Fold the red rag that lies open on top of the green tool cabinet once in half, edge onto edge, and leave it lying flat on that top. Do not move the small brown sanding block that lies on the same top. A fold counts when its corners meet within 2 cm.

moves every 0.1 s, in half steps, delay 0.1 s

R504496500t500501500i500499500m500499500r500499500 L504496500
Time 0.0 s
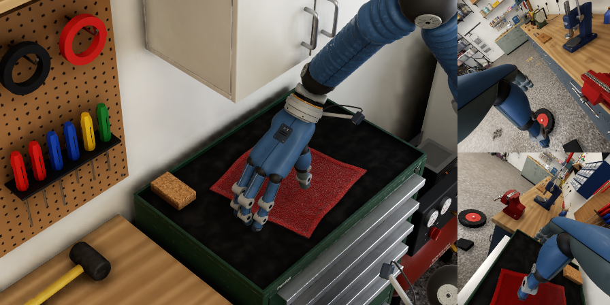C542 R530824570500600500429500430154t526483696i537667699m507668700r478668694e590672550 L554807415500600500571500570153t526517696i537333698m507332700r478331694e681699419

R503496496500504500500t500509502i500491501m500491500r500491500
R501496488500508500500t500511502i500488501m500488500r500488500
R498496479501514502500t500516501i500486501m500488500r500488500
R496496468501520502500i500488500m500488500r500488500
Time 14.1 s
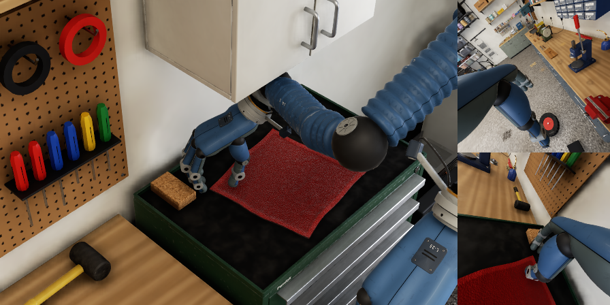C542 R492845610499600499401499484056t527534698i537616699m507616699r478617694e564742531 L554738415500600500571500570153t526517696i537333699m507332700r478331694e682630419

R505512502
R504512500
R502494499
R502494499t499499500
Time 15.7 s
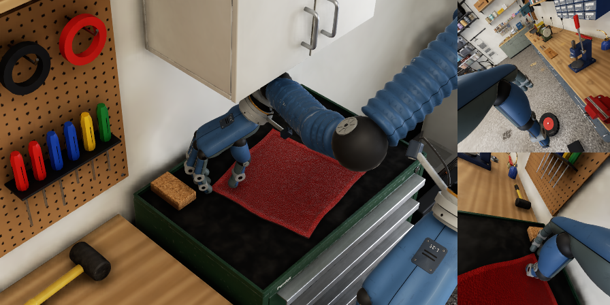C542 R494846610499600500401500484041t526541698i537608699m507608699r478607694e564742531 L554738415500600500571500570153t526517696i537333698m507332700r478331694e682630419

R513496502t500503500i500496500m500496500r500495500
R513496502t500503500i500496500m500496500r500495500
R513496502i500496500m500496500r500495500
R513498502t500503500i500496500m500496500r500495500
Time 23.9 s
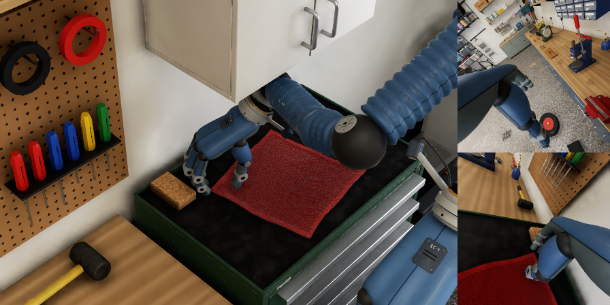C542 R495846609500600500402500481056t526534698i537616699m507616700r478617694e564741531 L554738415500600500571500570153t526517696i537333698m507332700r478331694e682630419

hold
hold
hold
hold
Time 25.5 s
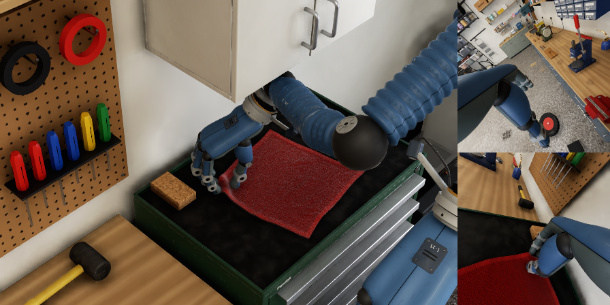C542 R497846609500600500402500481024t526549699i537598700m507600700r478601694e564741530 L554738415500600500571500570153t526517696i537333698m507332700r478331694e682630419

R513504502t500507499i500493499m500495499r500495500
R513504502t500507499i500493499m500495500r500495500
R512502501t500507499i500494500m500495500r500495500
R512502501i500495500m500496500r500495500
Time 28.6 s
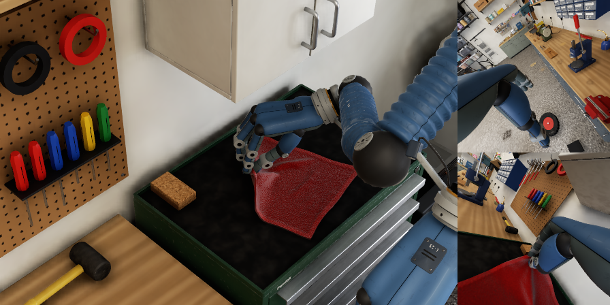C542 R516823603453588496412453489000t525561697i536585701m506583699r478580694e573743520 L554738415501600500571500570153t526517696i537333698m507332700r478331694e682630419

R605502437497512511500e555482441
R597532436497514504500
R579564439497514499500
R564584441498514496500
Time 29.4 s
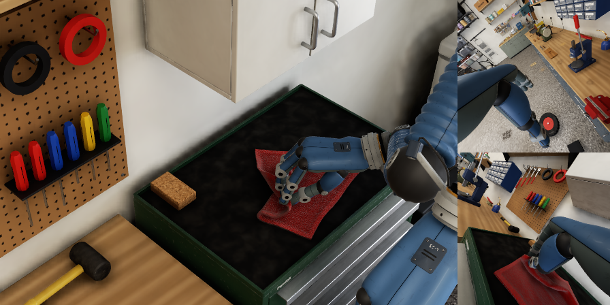C542 R538836585447585503415447504000t525560697i536585701m506583699r478580694e586739506 L554738415500600500571500570153t526517696i537333698m507332700r478331694e681630420

R536522462
R523508479499504494500
hold
hold
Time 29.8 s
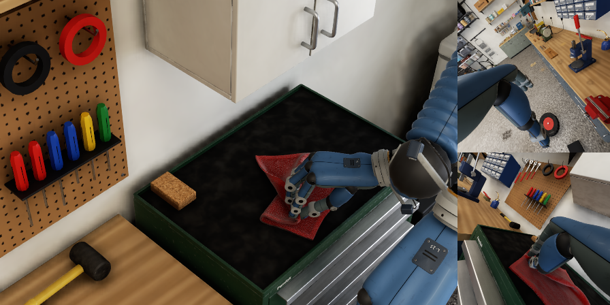C542 R543841579449586506415449509000t525560697i536585701m506583699r478580694e586733504 L554738415500600500571500571153t526517696i537333699m507332700r478331694e681630420

hold
hold
hold
hold
R505494497500502500500
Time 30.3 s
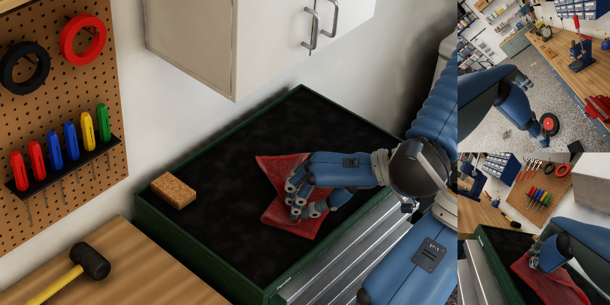C542 R543841579450587505414450509000t525560697i536585701m506583699r478580694e586733503 L554738415500600500571500570153t526517696i537333698m507332700r478331694e681630420

R507494492
R508492489500504500500e489476497
R508492489e482474501
R507492492e480478504
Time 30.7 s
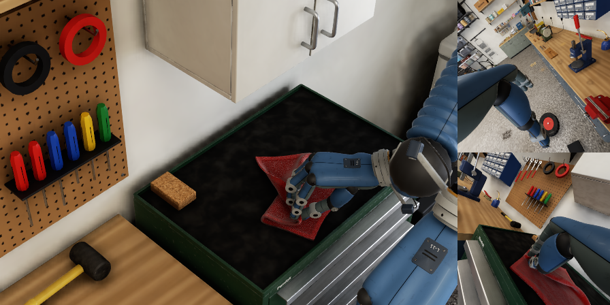C542 R544840578450587506414450510000t525560697i536585701m506583699r478580694e586731503 L554738415500600500571500570153t526517696i537333698m507332700r478331694e681630420

hold
hold
hold
hold
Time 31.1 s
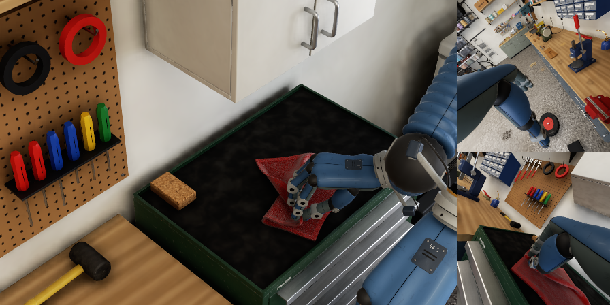C542 R544840577450587506414450510000t525560697i536585701m506583699r478580694e583730503 L554738415500600500571500570153t526517696i537333698m507332700r478331694e681630420

Rt504525491i500482493m501496497r499504500
R503498501498500501500t503505497i501501498m501511500r500511500
Rt501481500i500522499m501525501r500528501
Rt501472501i499529499m500530501r500533501
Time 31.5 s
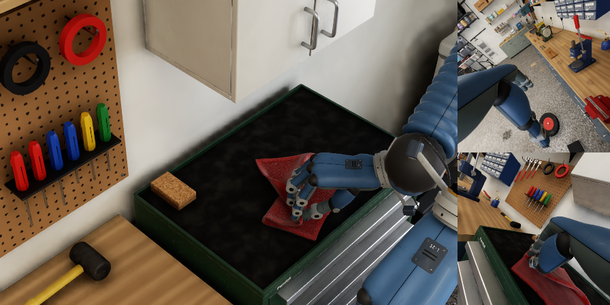C542 R544840577450587506414450511001t525561696i538587701m507589698r478588694e583730504 L554738415500600500571500570153t526517696i537333699m507332700r478331694e681630420

Rt501471502i499528499r500523500
R503494501t500487501i500514500m500510500r500510499
R505478504500502500500t500497500i500504500
R503460510499504498500
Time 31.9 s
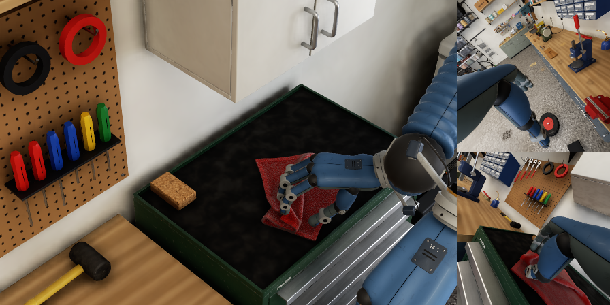C542 R544840577450587506414450511058t527533698i537617700m507615699r478616694e583730504 L554738415500600500571500570153t526517696i537333699m507332700r478331694e681630420

R497442529500508496500t500501500i500499500
R487434552500512491500
R475440584499518489500
R465452608497522486500
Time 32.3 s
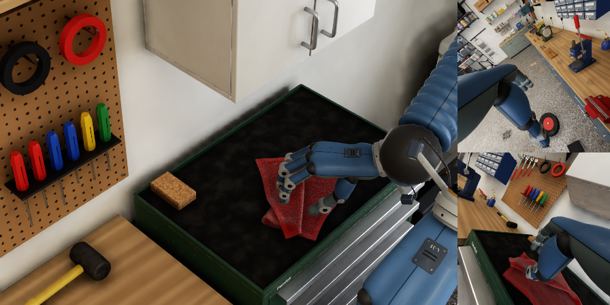C542 R543833582453588507413452514056t527533698i537616700m507616699r478616694e580725504 L554738415500600500571500570153t526517696i537333698m507332700r478331694e681630420

R458468625496526484500e414444560
R453480632495526482500e413448570
R451492633495526482500
R451500633497526481500
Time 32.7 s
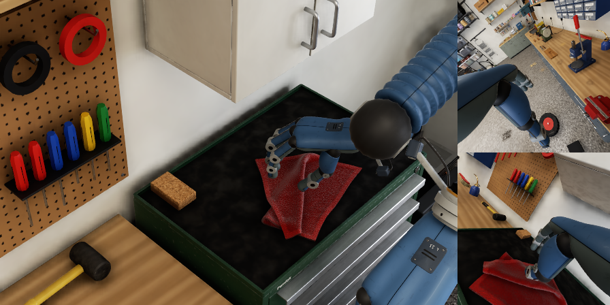C542 R537829600463592510412461527056t527534698i537616700m507616699r478616694e567717513 L554738415500600500571500570153t526517696i537333699m507332700r478331694e681630420

R454508629497524481500
R454512622495522482500e429462588
R459516610496518484500
R463520600497516486500
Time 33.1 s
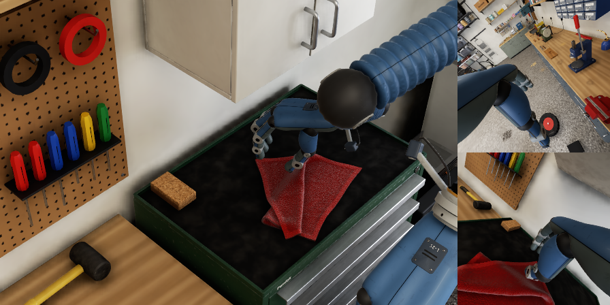C542 R530831619474596510412472538056t527534698i537616700m507616699r478616694e554711527 L554738415500600500571500570153t526517696i537333698m507332700r478331694e682630419

R469520585498512488500
R473520572497508490500
R480516556498504492500
R487514543499502494500
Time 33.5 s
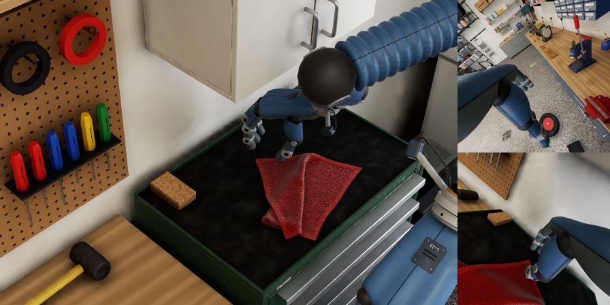C542 R525835632482598508413480544056t527534698i537616700m507616699r478616694e546709540 L554738415500600500571500570153t526517696i537333698m507332700r478331694e682630419

R493508529500502496500
hold
hold
hold
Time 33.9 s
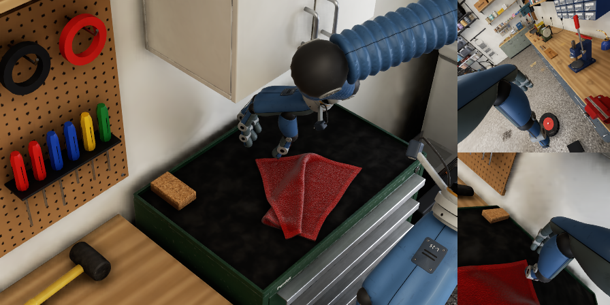C542 R524837637485599507412483545056t527534698i537616700m507616699r478616694e543708546 L554738415500600500571500570153t526517696i537333698m507332700r478331694e682630419

hold
hold
Re506504486
Re518524470
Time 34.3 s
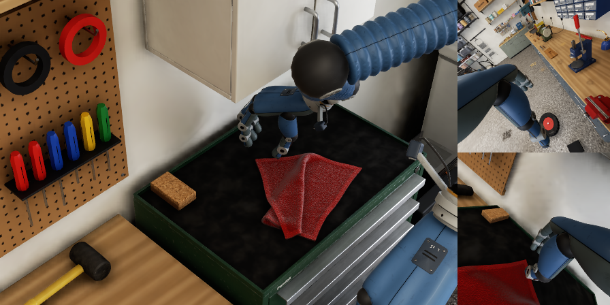C542 R524837637485599508412483545056t527534698i537616700m507616699r478616694e544708546 L554738415500600500571500570153t526517696i537333698m507332700r478331694e682630419

Re532544449
Re545562435
Re553572430
Re558574430
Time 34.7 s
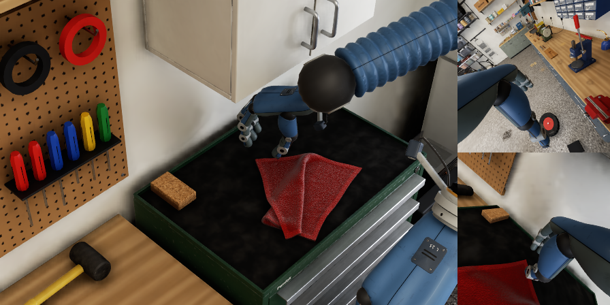C542 R524837637485599507412483545056t527534698i537616700m507616699r478616694e547713541 L554738415500600500571500570153t526517696i537333699m507332700r478331694e682630419

Re561576436
Re560570443
hold
hold
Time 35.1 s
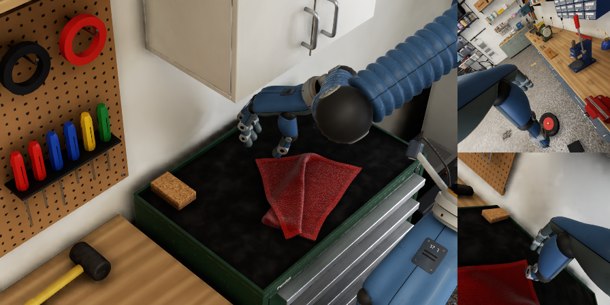C542 R524837637485599507412484545056t527534698i537616700m507616699r478616694e555725532 L554738415500600500571500570153t526517696i537333699m507332700r478331694e682630419

hold
hold
hold
R503500496498502496500
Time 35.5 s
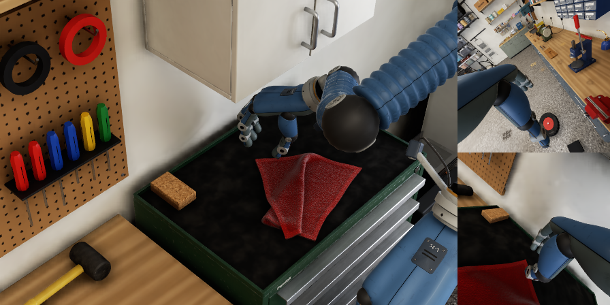C542 R524837637485599507412483545056t527534698i537616700m507616699r478616694e558728530 L554738415500600500571500570153t526517696i537333698m507332700r478331694e682630419

R502502495497506490500
R499506489494508485500
R499510489492510481500
R498516488491510482500
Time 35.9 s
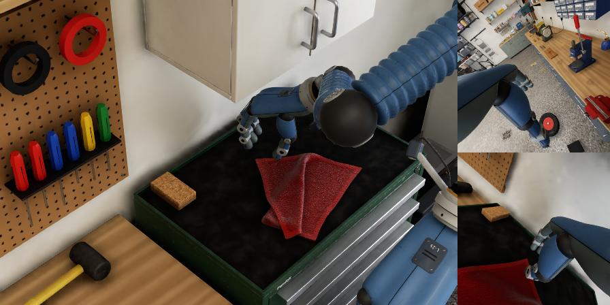C542 R524838636490599506413488548056t527534698i537616700m507616699r478616694e557725530 L554738415500600500571500570153t526517696i537333698m507332700r478331694e682630419

R501520490491510484500e477458517
R501524490493508488500e485472510
R502524495e493492508
R503518496498502496500e497498504
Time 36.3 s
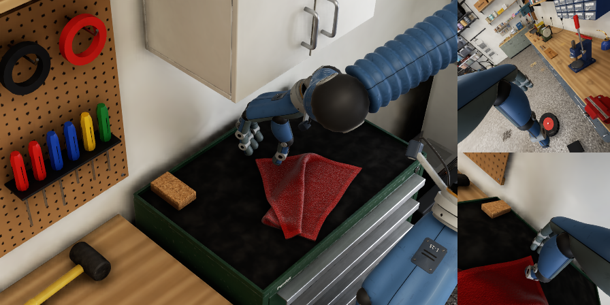C542 R524842634498600501415498553056t527534698i537616700m507616699r478616694e552718533 L554738415500600500571500570153t526517696i537333698m507332700r478331694e682630419

Re500502500
hold
R502498499500500500500
hold
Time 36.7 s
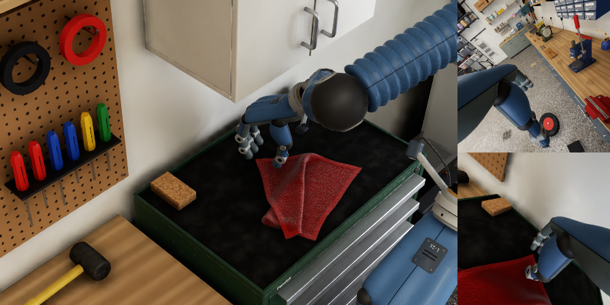C542 R524844634499600501415499553056t527534698i537616700m507616699r478616694e552718533 L554738415500600500571500570153t526517696i537333699m507332700r478331694e682630419

hold
hold
R504498500
R503500501497500499500
R504506500
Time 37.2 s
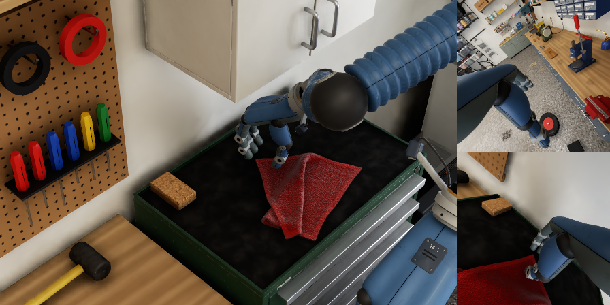C542 R524844634500600501415499553056t527534698i537616700m507616699r478616694e552718533 L554738415500600500571500570153t526517696i537333699m507332700r478331694e682630419

R503510501
R504512503
R504512503
R503512501e507516496
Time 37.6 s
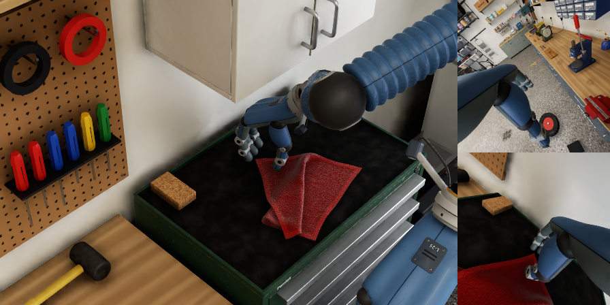C542 R524846634500600500415500553056t527534698i537616700m507616699r478616694e551719535 L554738415500600500571500570153t526517696i537333698m507332700r478331694e682630419

R504512500e508514493
R504496500e500494496
Re500494496
hold
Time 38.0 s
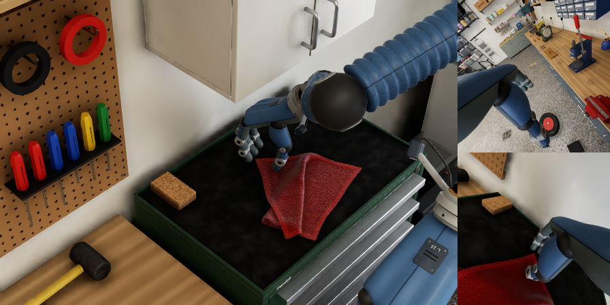C542 R524846634500600499415501553056t527534698i537616700m507616699r478616694e551719535 L554738415500600500571500571153t526517696i537333698m507332700r478331694e682630419

Rt499500500
R502496499
hold
R504498498t500505500i500495500m500495500r500495500
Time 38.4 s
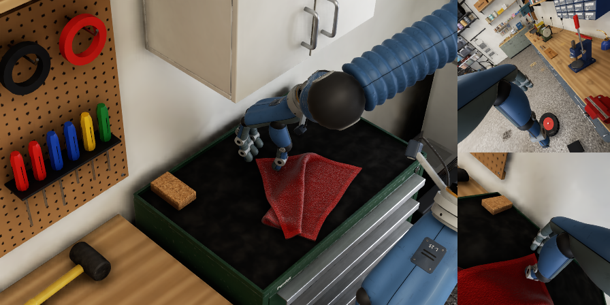C542 R524846634500600499415501553056t526534698i537616700m507616699r478616694e551719535 L554738415500600500571500570153t526517696i537333699m507332700r478331694e682630419

R507500496503500501500
R509500495t500505500i500495500m500495500r500495500
R511500494t500504500i500495500m500495500r500495500
R512500496501500502500t500504500i500495500m500495500r500495500
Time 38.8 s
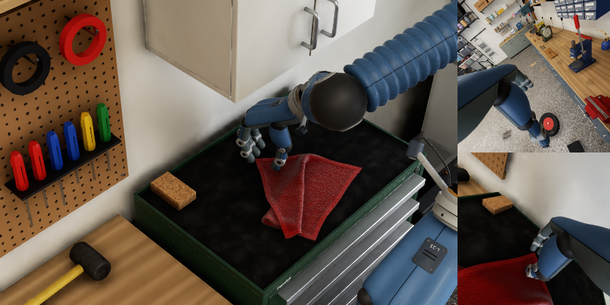C542 R524846633500600500415500553046t526539698i537610700m507610699r478611694e552719534 L554738415500600500571500570153t526517696i537333699m507332700r478331694e682630419

R512500496t500504500i500494500m500495500r500495500
R512500496t500504500i500494500m500495500r500495500
R512500496t500504500i500494500m500495500r500495500
R513502495t500504500i500494500m500495500r500495500
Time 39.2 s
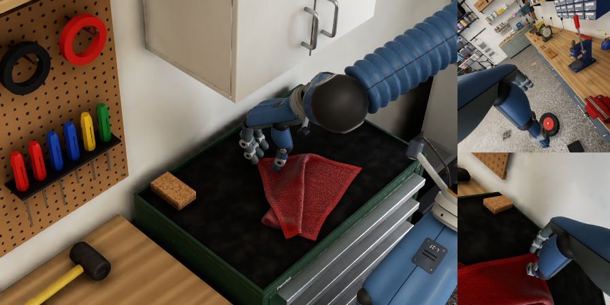C542 R525846633500600500415500553034t527543698i537603700m507604700r478604694e552719534 L554738415500600500571500570153t526517696i537333699m507332700r478331694e682630419

R512502493t500504500i500494500m500495500r500495500
R512502493t500504500i500494500m500495500r500495500
R511502494t499504500i500494500m500495500r500495500
R511502494t499504500i500494500m500495500r500495500
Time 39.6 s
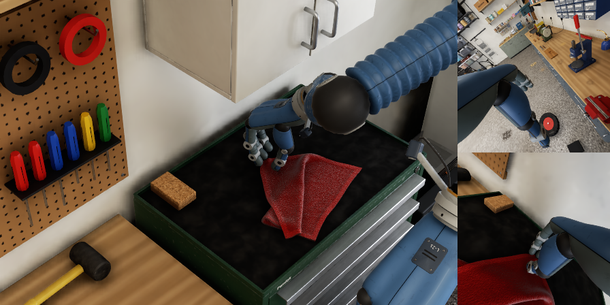C542 R527846632500600500415500553022t527549698i537596700m507597700r478598694e553719533 L554738415500600500571500570153t526517696i537333699m507332700r478331694e682630419

R511504494t499504500i500494500m500495500r500495500
R512502493t500504500i500494500m500495500r500495500
R512502493t500504500i500493499m500495500r500495500
R512504493t500504500i500493499m500495500r500495500
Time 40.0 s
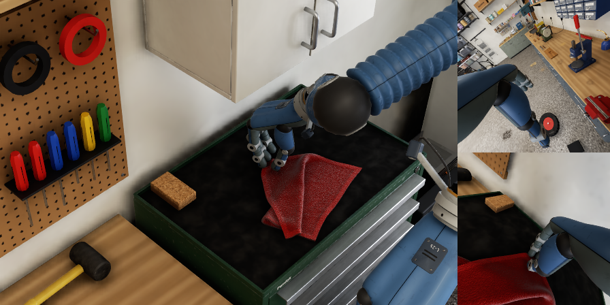C542 R528846631500600500415500553010t527554698i537589700m507591700r478592694e553719532 L554738415500600500571500570153t526517696i537333698m507332700r478331694e682630419

R512502493t500504501i500494500m500495500r500495500
R513502495t500503501i500495500m500495500r500495500
R513502495t500504500m500495499r500495500
R513504495t500506500i500496499m500494500r500495500
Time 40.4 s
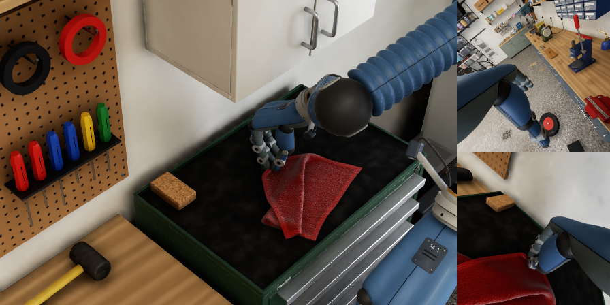C542 R529846630500600500415500553000t527559698i537584701m507585700r478585694e554720531 L554738415500600500571500570153t526517696i537333699m507332700r478331694e682630419

R513504495t500507500
R512504493t501512496i499489496m500497498
R511504494t502524491i499482493m501492495
Rt503534486i499476490m501489494
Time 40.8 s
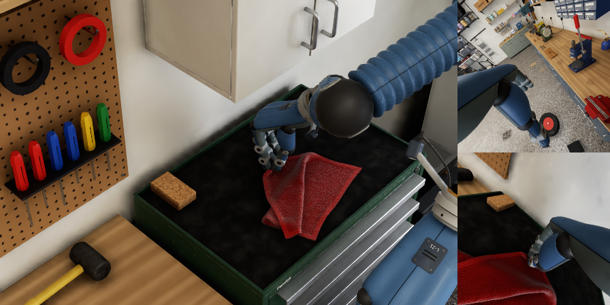C542 R530846630500600500415500553000t527561699i537585701m507583700r478581694e554720531 L554738415500600500571500570153t526517696i537333698m507332700r478331694e682630419

R505502497t503534487i499477491
hold
hold
hold
R512494501504496507500
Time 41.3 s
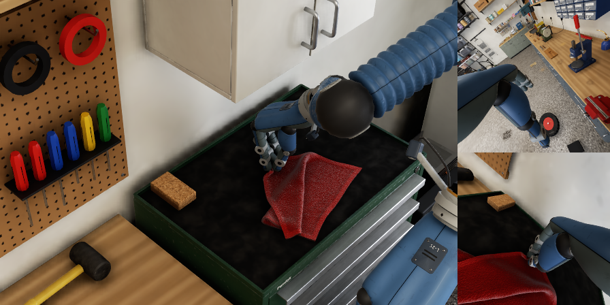C542 R530846630500600500415500553000t527562698i539584701m507582700r478581694e554720530 L554738415500600500571500570153t526517696i537333698m507332700r478331694e682630419

R520484503507492512500
R532472508511484521500
R541460512515480528500
R550450512516476534500e570602469
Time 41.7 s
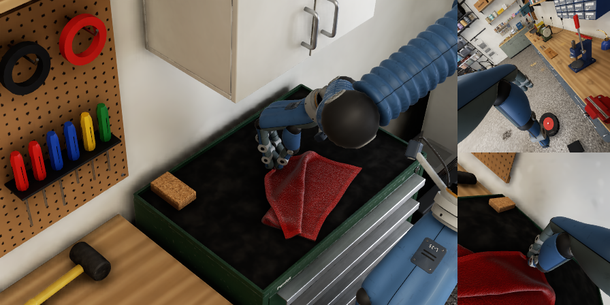C542 R532844630494600504413492549000t527562698i539584701m507582700r478581694e557724528 L554738415500600500571500570153t526517696i537333699m507332700r478331694e682630419

R557442508515474537500e575608475
R565434499516474539500
R571426489514476538500
R580426475511478533500
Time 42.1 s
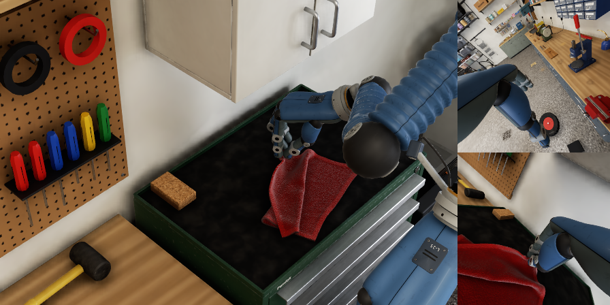C542 R539835631474596511411472536000t527562698i539584701m507582700r478581694e568740524 L554738415500600500571500570153t526517696i537333699m507332700r478331694e682630419

R582430463507482526500
R587442451503484519500e559536470
R590454444502486512500e560528468
R596472442500486509500e564532468
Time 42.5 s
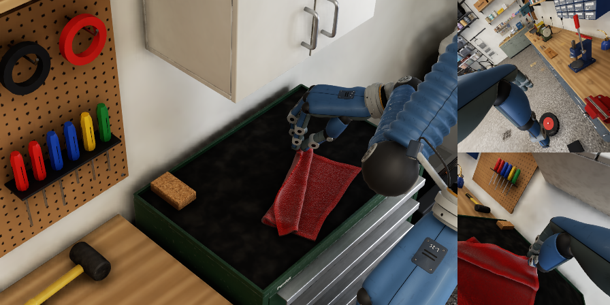C542 R550825626460590513413457526000t527563698i539584701m507582700r478581694e578750521 L554738415500600500571500570153t526517696i537333698m507332700r478331694e681630419

R598488442498484505500e567536473
R601508448497484504500
R602522454497482504500
R597534466496484502500
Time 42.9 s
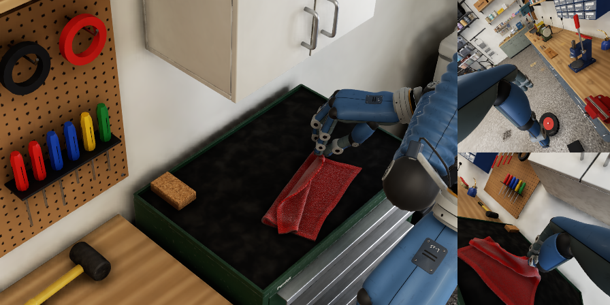C542 R564823617455589511413454519000t527563698i539584701m507582700r478581694e588756517 L554738415500600500571500570153t526517696i537333699m507332700r478331694e681631420

R589542479498486501500
R571542493498488501500
R555538505498492501500
R534526509
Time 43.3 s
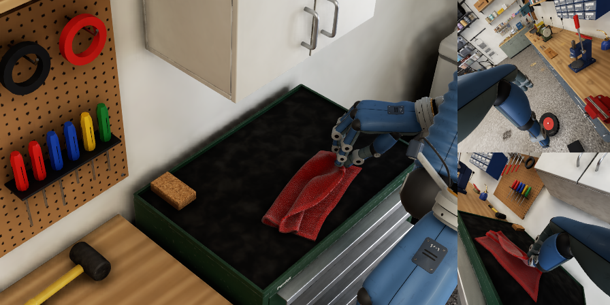C542 R576829614453588508413452513000t527563698i539584701m507582700r478581694e598765518 L554738415500600500571500570153t526517696i537333699m507332700r478331694e681631420

hold
hold
R504500500
hold
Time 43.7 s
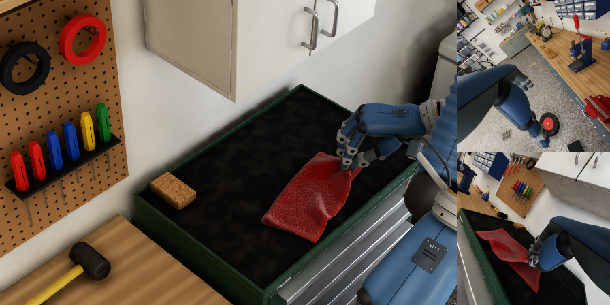C542 R579832615453588507413452512000t527563698i539584701m507582700r478581694e602769521 L554738415500600500571500570153t526517696i537333699m507332700r478331694e681631420

hold
hold
R505502509
R508508519501498502500
R512518530
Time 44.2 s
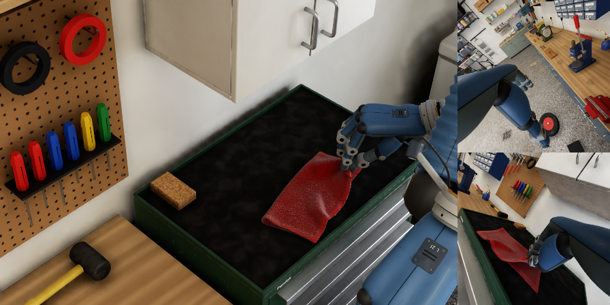C542 R579832615453588507413453512000t527563698i539584701m507582700r478581694e601769521 L554738415500600500571500570153t526517696i537333699m507332700r478331694e681631420

R514524538500496504500
R513528541
R512528539500496504500e516534534
R509524534e513526525
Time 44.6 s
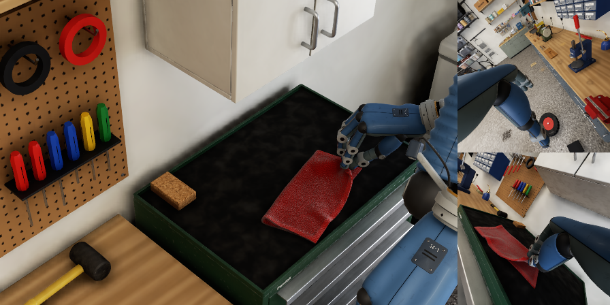C542 R580836620452587506413451511000t527563698i539584701m507582700r478581694e603775527 L554738415500600500571500570153t526517696i537333699m507332700r478331694e681631420

R510518527
R507510517
hold
R504500503
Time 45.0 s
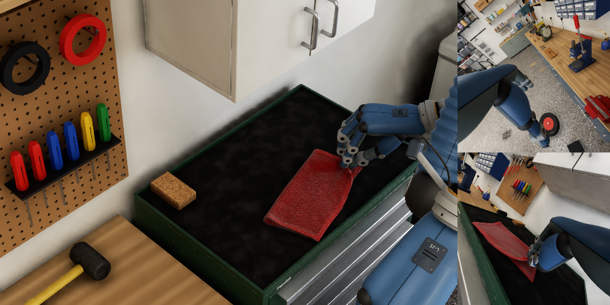C542 R581839624450587505414450510000t527563698i539584701m507582700r478581694e606779531 L554738415500600500571500570153t526517696i537333699m507332700r478331694e681631419

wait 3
Rt503531488m501491495
Rt501517493i497490496m500501498r499509501
Rt500491499i498514500m500514500r499521501
Rt499472501i498525500m500531501r501526500
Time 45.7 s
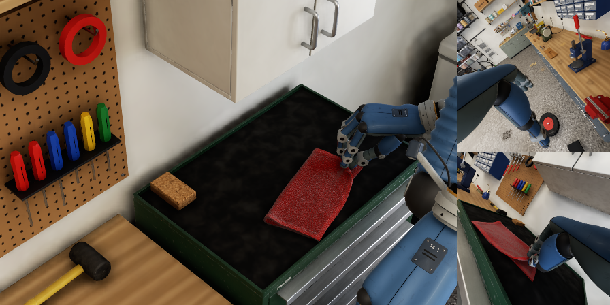C542 R581840625451587506414450510000t527563698i539585701m507582700r478583694e606779532 L554738415500600500571500570153t526517696i537333699m507332700r478331694e681631420

Rt500468501i499530498m500529501r501527500
Rt500478501i499521499m500520500r501516499
Rt500493499i500509499m500507499r500508499
hold
